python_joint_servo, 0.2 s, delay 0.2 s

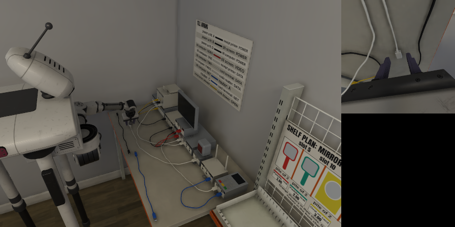R joints -96 93 108 83 -69 -67 -84, 564 571 836, 1 42 -91, -100 2 0, 44. Torso joints 660. Base. Camera 280 -862 1850, 33 77 -55, 92 -39 0
arm.servo_j([-1.675, 1.619, 1.891, 1.456, -1.208, -1.176, -1.471])
arm.gripper.move(0.044)
torso.move(0.660)
base.move(0.000, 0.000, 0.000)

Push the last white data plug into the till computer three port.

arm.servo_j([-1.659, 1.584, 1.903, 1.406, -1.187, -1.152, -1.453])
arm.gripper.move(0.026)
